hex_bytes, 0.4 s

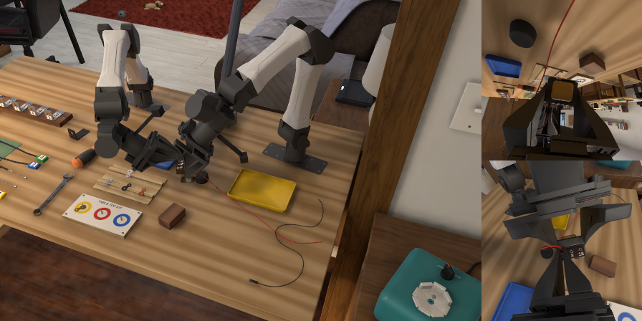R -150 726 879, 81 58 -9, -1 -13 -99, 5. L -120 758 858, -66 75 -8, -2 -13 -99, 51. Camera 859, 1 65 76, 100 -2 0

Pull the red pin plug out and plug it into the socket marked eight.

80E7E580B7E98417C5FFF82A7E580981782D80574B
